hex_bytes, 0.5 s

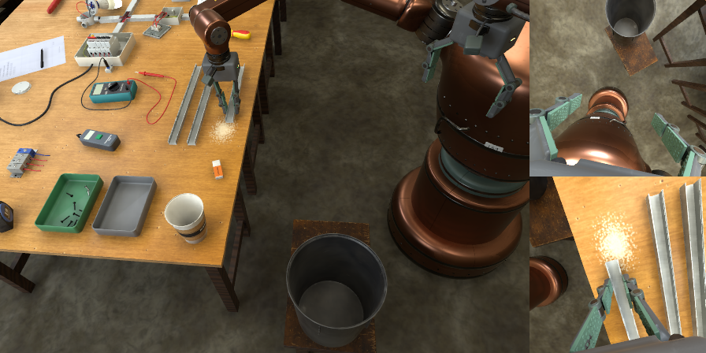R -178 789 882, 1 100 0, -99 1 10, 24. L 351 546 597, 0 100 0, -62 0 78, 138. Camera 1592, -7 79 60, 100 9 0

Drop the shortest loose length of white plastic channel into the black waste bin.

7FF806640800800800DB3800800800800800800000
